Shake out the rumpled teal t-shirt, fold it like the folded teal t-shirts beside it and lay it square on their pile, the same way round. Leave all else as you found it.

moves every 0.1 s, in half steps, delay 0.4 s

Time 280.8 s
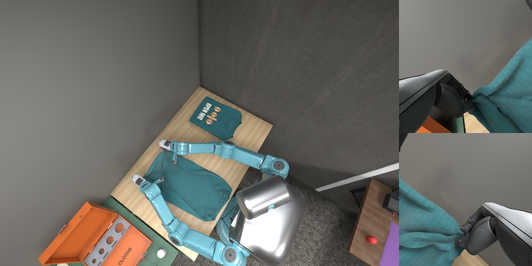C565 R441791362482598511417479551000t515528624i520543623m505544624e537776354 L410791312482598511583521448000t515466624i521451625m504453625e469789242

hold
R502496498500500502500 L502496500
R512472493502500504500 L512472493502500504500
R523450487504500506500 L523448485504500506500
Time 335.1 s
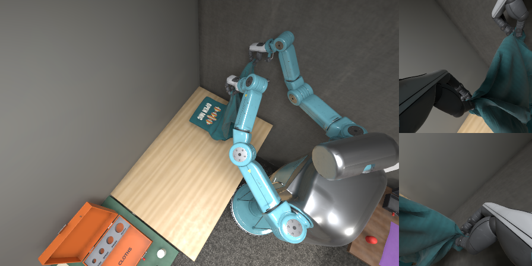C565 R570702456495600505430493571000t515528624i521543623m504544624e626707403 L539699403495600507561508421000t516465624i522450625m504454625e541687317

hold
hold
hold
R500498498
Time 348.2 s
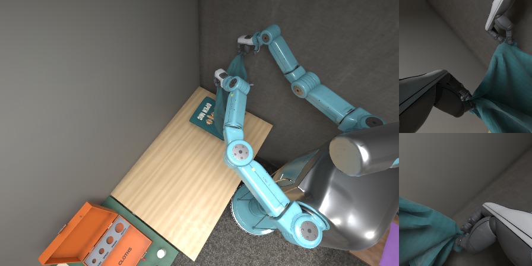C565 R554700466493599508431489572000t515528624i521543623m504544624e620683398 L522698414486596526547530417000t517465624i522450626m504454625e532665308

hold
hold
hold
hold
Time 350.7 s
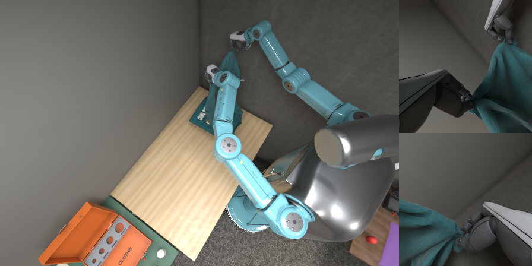C565 R545699472492599508431489572000t515528624i521543623m504544624e610683405 L513697420485596526547530417000t517465624i522450626m504454625e521665315

hold
hold
hold
hold
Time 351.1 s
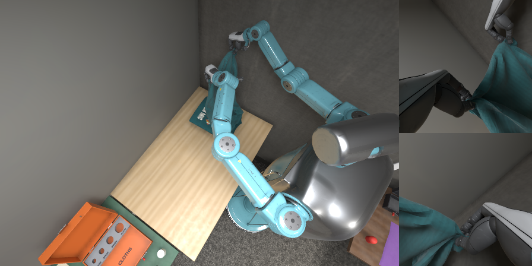C565 R544700473493599508431489572000t515528624i521543623m504544624e610683405 L512698420486596525547529417000t517465624i522450626m504454625e521665315

hold
hold
hold
hold
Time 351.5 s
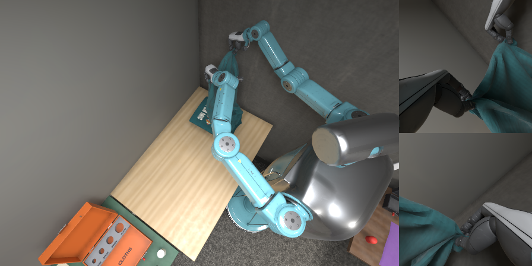C565 R544700473493599508431489572000t515528624i521543623m504544624e610683405 L511698421486596525547529417000t517465624i522450626m504454625e521665315

hold
hold
hold
hold
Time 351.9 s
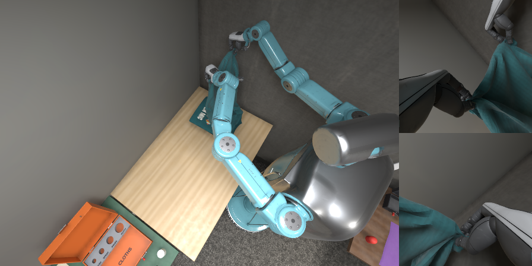C565 R544700473493599508431489572000t515528624i521543623m504544624e610683405 L511698421486596525547529417000t517465624i522450626m504454625e521665315

hold
hold
R494510504508500506500 L492512504506498504500
R486522507515500515500 L484524509512496509500
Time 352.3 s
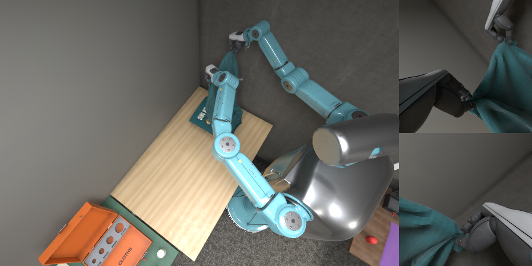C565 R544700473493599508431489572000t515528624i521543623m504544624e610683405 L512698421486596525547529417000t517465624i522450626m504454625e521665315

R483532511517500517500 L479530511516496509500
R481530511517500519500 L481528511516496509500
R482528509519500519500 L482528509516496509500
R484528509519500517500 L482528509516496511500
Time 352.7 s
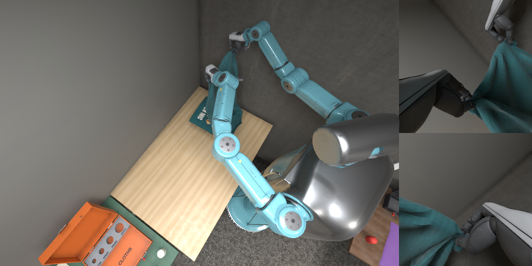C565 R543701474489599512431484571000t515528624i521543623m504544624e611689404 L510700421483595528548532418000t517465624i522450626m504454625e521667315

R484528509517500517500 L482528509516496511500
R484528509517500519500 L481528511516496509500
R484530509519500519500 L479528511516496509500
R484528509517500517500 L484526509516496509500
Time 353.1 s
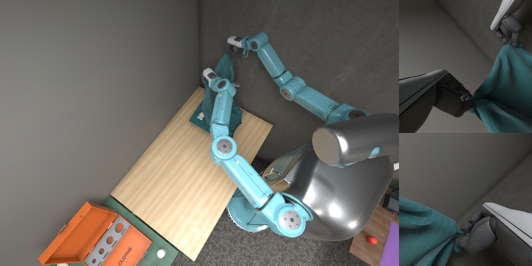C565 R539706476478595523434468568000t515528624i521543623m504544624e613698403 L506705424477590536547543423000t517465624i522450626m504454625e519671314

R490518506512500511500 L490516506510498506500
hold
hold
hold
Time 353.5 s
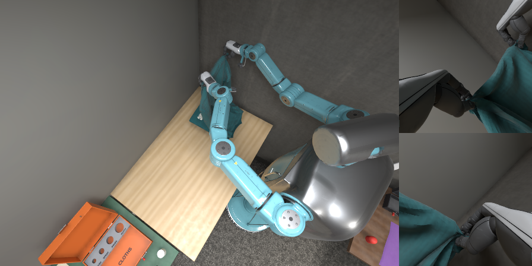C565 R535712479466587535440451563000t515529623i521543623m504544624e615707400 L502710426470584545546555430000t517465624i522450626m504454625e519678314

L500500500
hold
hold
hold
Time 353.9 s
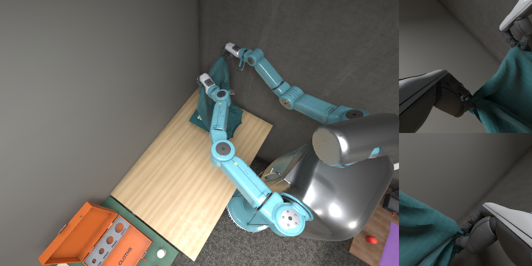C565 R533714480462584539442445560000t515529623i521543623m504544624e616709399 L500712427467581549545559433000t517465624i522450626m504454625e520680315

hold
hold
L500498500
Re498502502 Le498498500
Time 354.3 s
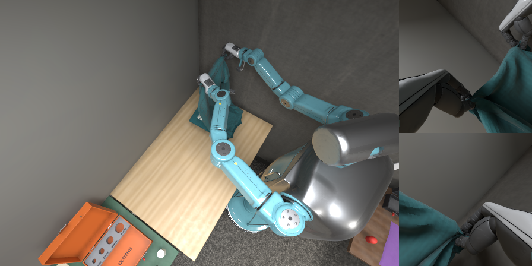C565 R533714480462584539442445560000t515529623i521543623m504544624e616709399 L500713427467581549545559433000t517465624i522450626m504454625e520680315

R500498500e498506504 Le496500500
Re498510506 Le496506500
Re496514506 L500498500e494508500
Re496516506 Le494510500
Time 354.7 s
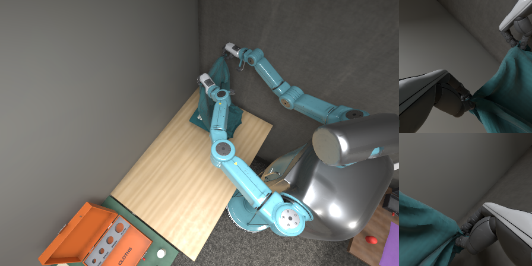C565 R533714480462584539442445560000t515529623i521543623m504544624e615710399 L500712427467581549545559433000t517465624i522450626m504454625e520680315

Re496518508 Le494512498
Re494520508 Le494514498
Re494522510 Le494516500
R500498500e494522510 Le494518500
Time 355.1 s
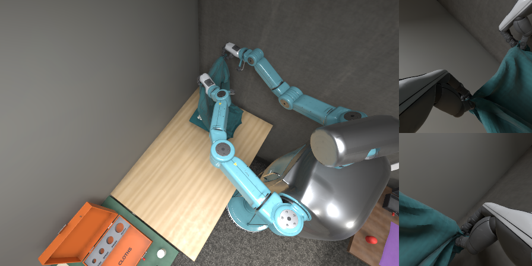C565 R533714480462584539442445560000t515529623i521543623m504544624e615712400 L501712427467581549545559433000t517465624i522450626m504454625e519681315

Re492520510 Le494516500
Re492520510 Le494516500
Re492520510 Le494518500
R500498500e494520510 Le496518500
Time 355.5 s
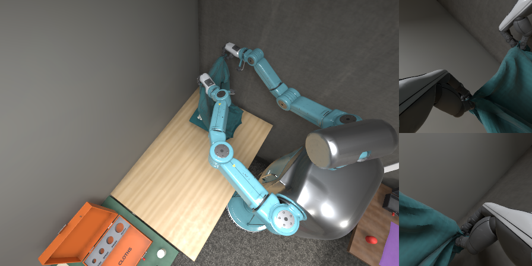C565 R533714479462584539442445560000t515529623i521543623m504544624e614716401 L501712427467581548545559433000t517465624i522450626m504454625e518684314

Re492518510 Le496516500
Re492518510 Le496518500
Re492518510 Le496518500
Re492518510 Le496518502
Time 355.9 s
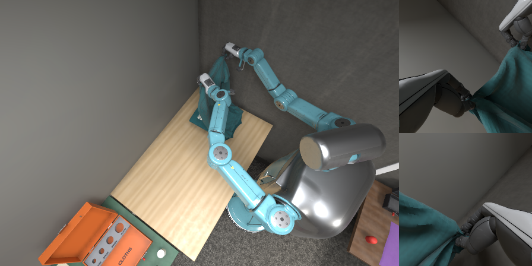C565 R533714480462584539442445560000t515529623i521543623m504544624e613721403 L500712427467581548545559433000t517465624i522450626m504454625e517688314

Re492518510 Le498518502
R500500500e492518510 Le498518502
R500500500e492518510 Le498520502
Re492518510 Le498520502
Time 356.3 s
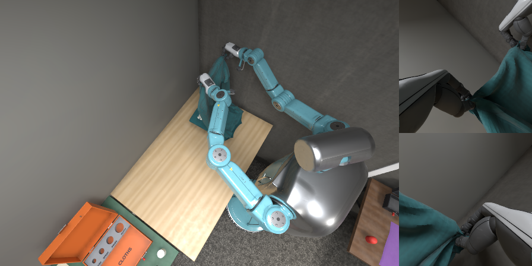C565 R533714480462584539442445560000t515529623i521543623m504544624e611726405 L500712427467581549545559433000t517465624i522450626m504454625e516693315

Re492516508 Le498518502
R500500500e492512506 L500500500e498512502
Re496508504 Le498510500
Re498506504 Le500508500
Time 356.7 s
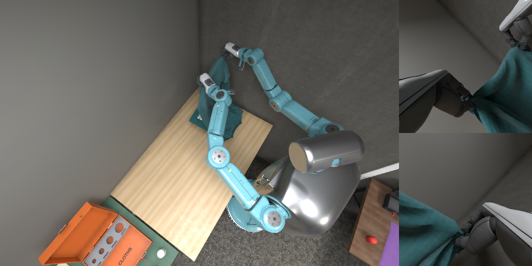C565 R533714480462584539442445560000t515529623i521543623m504544624e609729407 L500712427467581549545559433000t517465624i522450626m504454625e516696315

L500502500
hold
hold
hold
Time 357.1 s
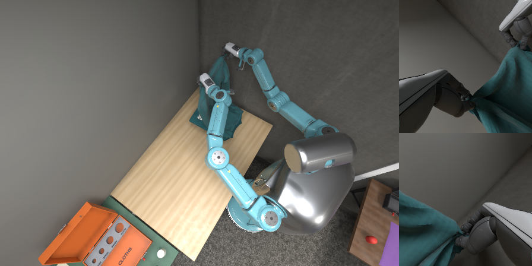C565 R533714480462584539442445560000t515529623i521543623m504544624e608731408 L500712427467581549545559433000t517465624i522450626m504454625e516699315

hold
hold
L500500500
hold
Re496504502 Le500504500
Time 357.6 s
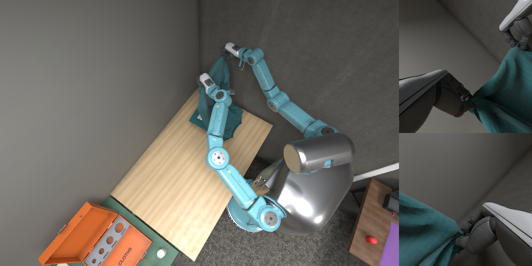C565 R533714480462584539442445560000t515529623i521543623m504544624e608732408 L500712427467581549545559433000t517465624i522450626m504454625e516699315

R500498500e494506504 Le500508502
Re494508506 L500498500e500512502
Re494508506 Le500512502
Re494510508 Le500514502
R500498498e492510508 Le500516502
Re492512508 Le500518504
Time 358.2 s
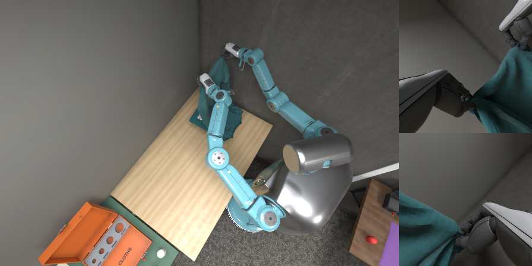C565 R533714480462584539442445560000t515529623i521543623m504544624e607733409 L500713427467581548545559433000t517465624i522450626m504454625e516700316

Re492512508 Le500518504
Re492510508 Le500520504
Re492508508 Le500518504
Re492510508 L500498498e502516504
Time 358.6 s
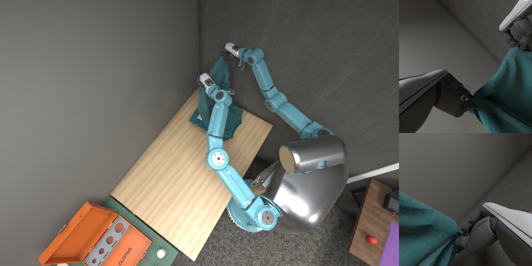C565 R533714480462584539442445560000t515529623i521543623m504544624e606735410 L501712427467581549545559433000t517465624i522450626m504454625e516704316

Re490510508 Le502518504
Re490510508 Le502520506
Re492508508 Le504520506
Re492508508 Le504520506
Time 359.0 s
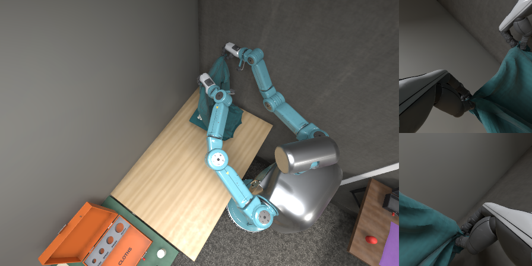C565 R533714480462584539442445560000t515529623i521543623m504544624e604737412 L500712427467581549545559433000t517465624i522450626m504454625e516707317

R502498500e492508506 Le504520506
Re492508506 L500500500e504518506
R500500500e492508506 Le504518506
Re492508506 L500500500e506520508
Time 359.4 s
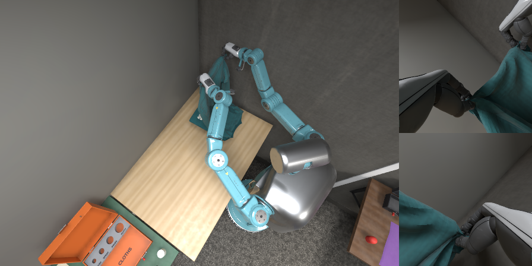C565 R533714479462584539442445560000t515529623i521543623m504544624e602740413 L500712427467581548545559433000t517465624i522450626m504454625e516712318

R500500500e492508506 Le506520508
Re492508504 L500502500e506520508
Re492506504 L500500500e508520508
R500500500e494504504 Le506516506
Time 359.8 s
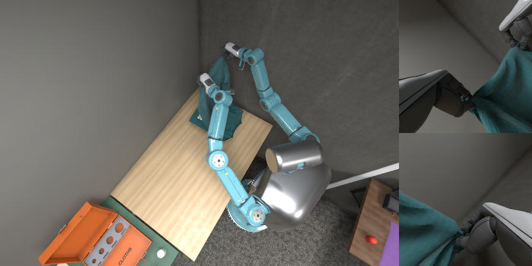C565 R533714480462584539442445560000t515529623i521543623m504544624e600741414 L501712427467581549545559433000t517465624i522450626m504454625e517716320

R500502500e496504502 Le504510504
Re498502502 L500500500e502506502
Le502506502
hold
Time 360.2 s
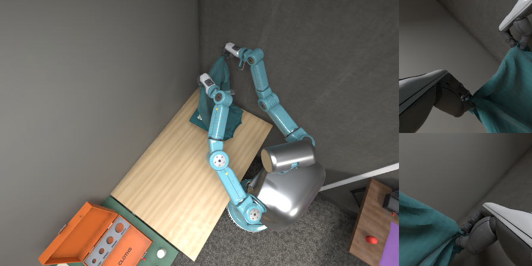C565 R533714480462584539442445560000t515529623i521543623m504544624e598743415 L501712427467581549545559433000t517465624i522450626m504454625e518720322

hold
hold
hold
hold
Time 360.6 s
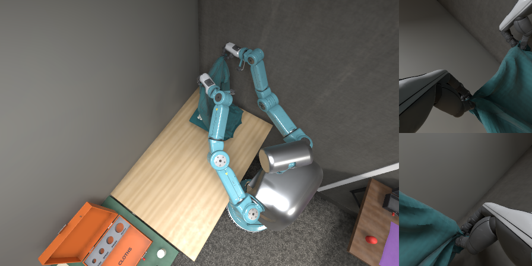C565 R533714479462584539442445560000t515529623i521543623m504544624e598744416 L500712427467581549545559433000t517465624i522450626m504454625e519722323

hold
hold
hold
hold
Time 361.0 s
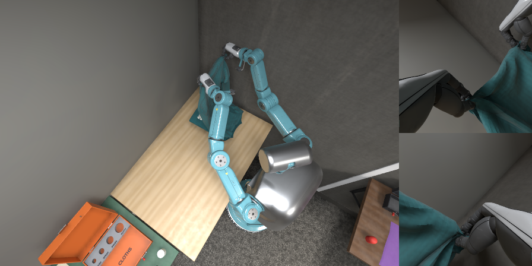C565 R533714479462584539442445560000t515529623i521543623m504544624e598744416 L501712427467581549545559433000t517465624i522450626m504454625e519722323

hold
hold
hold
hold
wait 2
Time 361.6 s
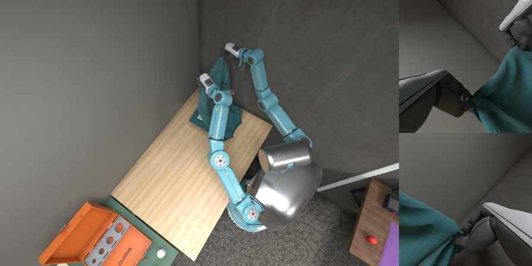C565 R533715480462584539442445560000t515529623i521543623m504544624e598744416 L500712427467581549545559433000t517465624i522450626m504454625e519722323

R490514506502498502500 L492514506504500502500
R479526513506498504500 L481528513506500502500e482508493
R473534517506500506500 L473536517506502502500e480508495
R475534515506500506500 L473534515506502504500e478516497
R475532513506498506500 L475534513506502504500
R475532515508498506500 L475534515506500504500
R475534517508498506500 L473534515506500504500
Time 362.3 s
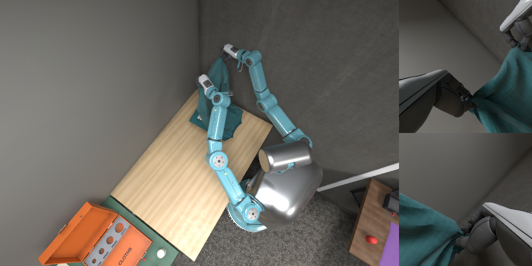C565 R530718481460582541443443559000t515529623i521543623m504544624e597747416 L498716429466579551544561434000t517464624i522449626m504454625e517723322

R475534517506498506500 L475532515508502504500
R475532515506500506500 L475532515508502504500
R475532515506500506500 L475534515506502504500
R477532515508498506500 L475534515506500504500
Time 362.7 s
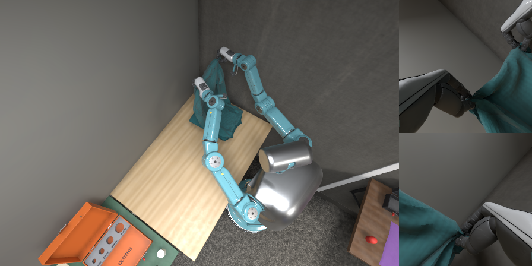C565 R524726485456578545445437555000t515529623i521543623m504544624e596755416 L491724433464576555542566437000t517464624i522449626m504454625e512728322

R477534515508498506500 L475534515506500502500
R475534515506500506500 L475532515506502504500
R475532515506500506500 L475534515506502504500
R475532515506498506500 L475534515508500504500
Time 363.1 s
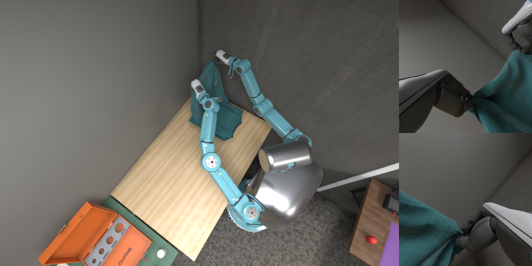C565 R519732488452574547447433552000t515529623i521543623m504544624e595759416 L487730436462572558539569439000t517464624i522449626m504454625e510732322

R475534515506498506500 L477532517508500504500i495531482
R475532515508500508500 L475532517506500504500
R477534515508500506500 L475534513506502502500
R485538511 L484538509
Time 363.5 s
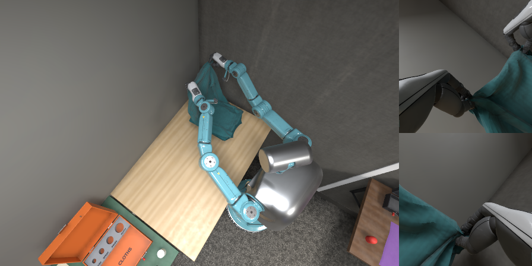C565 R514739491449570550450428549000t515529623i521543623m504544624e594763415 L481737439461569561537573442000t517464624i522449626m504454625e508738324

R492540504500498500500 L492540506500500500500
R496540502498500498500 L498540504498500500500
R498542502496500498500 L498542502498500498500
R496542502 L496542502496500498500
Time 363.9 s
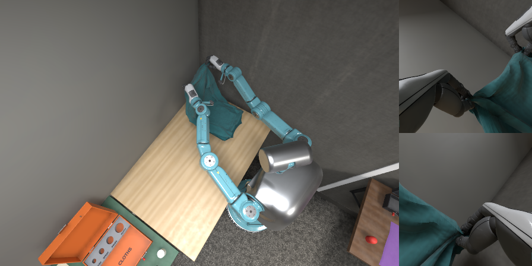C565 R509746495446565553453424545000t515529623i521544623m504544624e593766414 L476745442460565565535576445000t517464624i522449626m504454625e509744326

R496540502498500498500 L496540502
R498526502 L498524502
hold
hold
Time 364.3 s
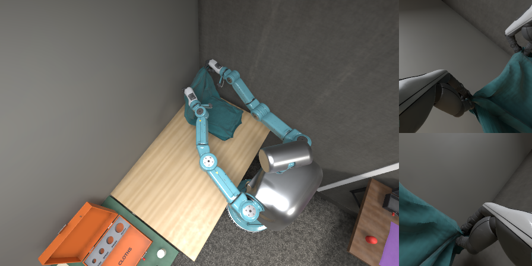C565 R508755495446566552452425546000t515529623i521544623m504544624e593769414 L475754443460566564535575444000t517464624i522449626m504454625e508749326

hold
hold
R510510492492500492500 L512510495490496494500
R523520487485500483500 L523522487483494487500
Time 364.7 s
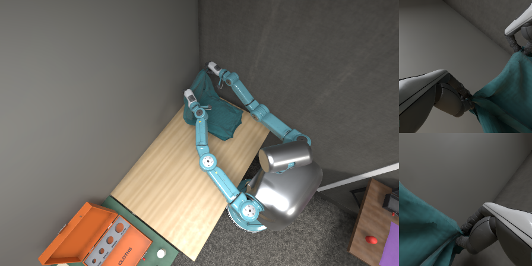C565 R508759496447567552452426546000t515529623i521544623m504544624e593772413 L475758443461567563535574443000t517464624i522449626m504454625e508752326

R529524485481500481500 L529526485479494485500
R527524485481500481500 L527526485477494483500e508484502
R527526483481500481500 L529526485477492483500e514482507
R527526483481500481500 L529526485477492485500
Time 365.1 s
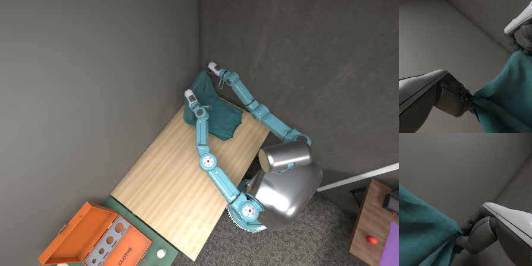C565 R509761494450571549449430549000t515529623i521544623m504544624e594772414 L476759442462571559539571441000t517464624i522449626m504454625e508751327

R527524485481500481500 L527526485477494485500
R527524485481500481500 L527526485479494485500
R529524483483500481500 L529526481481494487500
R533524480487500485500 L533524480483496487500
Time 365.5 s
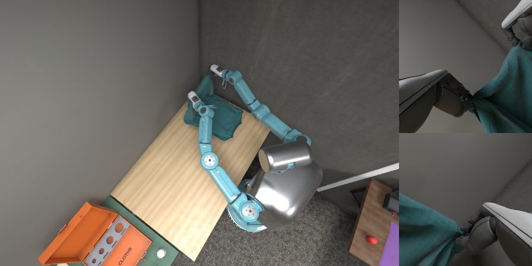C565 R515767491460584538440445558000t515529623i521543623m504544624e595774415 L483766439468583545550555433000t517464624i522450626m504454625e509748327

R533524480487500487500 L535524480485496487500
R533524480487500487500 L535524480486496489500
R533524480487500485500 L535524480486496489500
R535524480487500485500 L533524480487496487500
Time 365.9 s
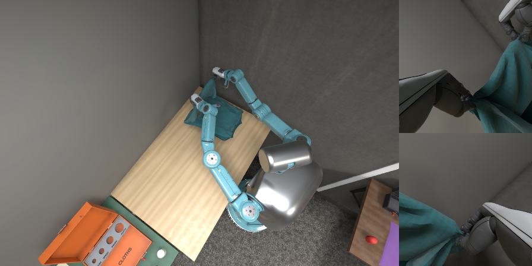C565 R523773486473593526433462564000t515529624i521543623m504544624e597774416 L490772434477593529558537428000t517465624i522450626m504454625e512747329

R533524480487500487500 L533526482487496487500
R533524480487500487500 L533526480484496489500
R533524480487500487500 L535524480484496489500e508496504
R535524482489500487500 L535524480486496489500
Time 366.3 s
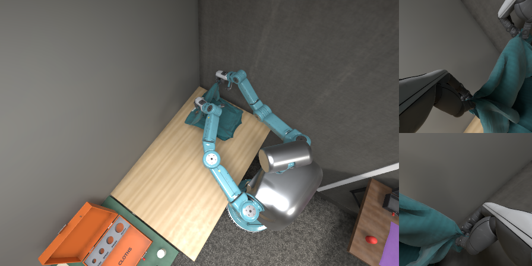C565 R530778482481597518431474567000t515529624i521543623m504544624e599777416 L497777430483596521562527427000t517465624i522450626m504454625e512748329

R533528482490498490500 L531530479490496492500
R531534479494498494500 L531536481494498494500
R529536479496500496500 L529536481496496494500
R531536481494500496500 L531536481496496496500
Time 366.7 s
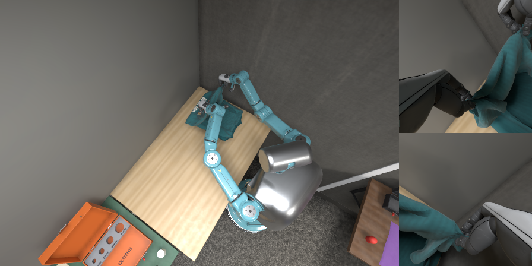C565 R537783477490599509429486569000t515528624i521543623m504544624e602780417 L505782425491599510566514426000t516465624i522450626m504454625e513748330

R531536481494500496500 L531538479494496496500
R531536481496500496500 L531538479494496496500
R531536481496500494500 L531536481494496496500
R531536481494500494500 L531536481494496496500e500510500
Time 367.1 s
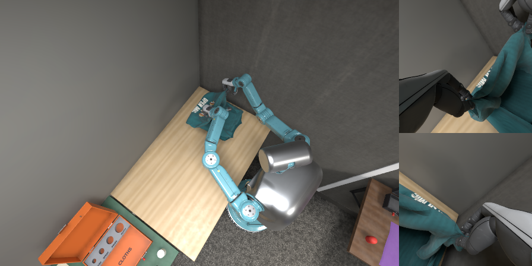C565 R545792472495600505428493569000t515528624i521543623m504544624e607789416 L512791420495600506569507428000t516465624i522450626m504454625e511752329

R531536481494500496500 L531536481496498496500
R529532481496500496500 L527534481496498496500
R519520489 L517522489
R506508496 L506508496498498498500
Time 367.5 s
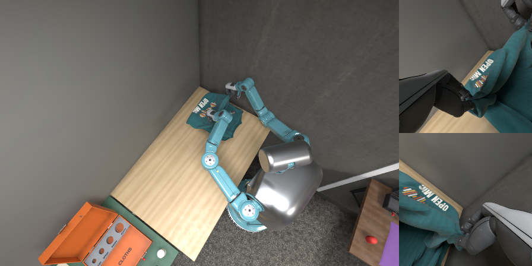C565 R551798469498600502428497569000t515528624i521543623m504544624e611795415 L518798417498600502571503429000t516465624i522450626m504454625e510755329

L502500500
hold
hold
hold
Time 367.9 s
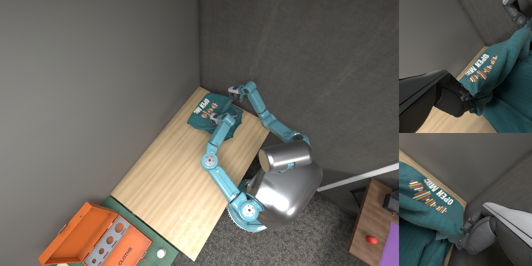C565 R556804466500600500428500569000t515528624i521543623m504544624e616801414 L523804413500600500572500430000t516465624i522450626m504454625e510757329

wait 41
R508510494500498502500 L508512492502498502500
R517522489502496504500 L517524487504496504500
R523528485504496504500 L521530483504496504500
R521528485504496504500 L521530483504496504500
R519528487504496504500 L521530483504496504500
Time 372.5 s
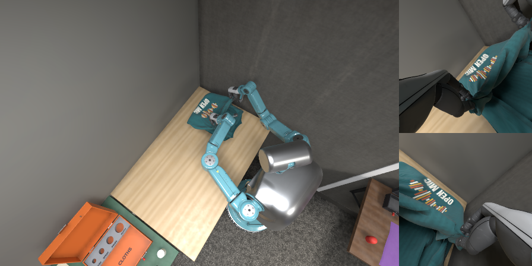C565 R556804466501600500428500569000t515528624i521543623m504544624e616801414 L523804413501600500572500431000t516465624i522450626m504454625e510757329

R521528487504496504500 L521528483502494504500
R521528485504494504500 L521530483502494504500
R521528487504494504500 L523530485504496504500e504532500
R517530489 L519530487504496504500e504534500
